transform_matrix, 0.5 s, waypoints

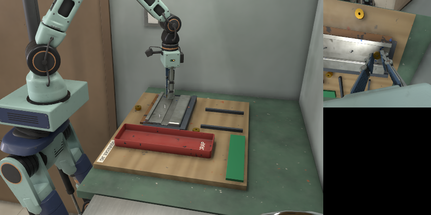R 405 271 76, 0 0 -100, -43 90 0, 23. Base. Camera 715 -982 644, -24 86 -44, 96 26 0
matrix: -0.903 -0.430 0.002 0.405 -0.430 0.903 0.004 0.271 -0.003 0.003 -1.000 0.076; gripper: 0.023
base: 0.000 0.000 0.000

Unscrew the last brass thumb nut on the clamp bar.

matrix: 0.067 -0.998 -0.002 0.404 -0.998 -0.067 0.004 0.270 -0.004 0.002 -1.000 0.076; gripper: 0.015
